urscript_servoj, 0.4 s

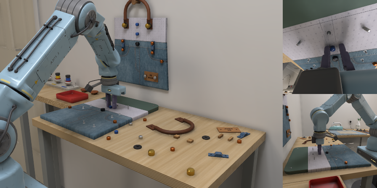R joints -2 44 22 87 -36 62 15, 613 162 30, 0 0 -100, -1 -100 0, 22. Torso joints 461. Camera -172 -667 393, 74 62 -27, 64 -77 -1
servoj([-0.0433, 0.7688, 0.3927, 1.5197, -0.6317, 1.0795, 0.2615])
rq_move(176)
set_torso([0.461])

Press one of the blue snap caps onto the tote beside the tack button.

servoj([-0.0400, 0.7249, 0.3939, 1.5125, -0.6223, 1.1362, 0.2452])
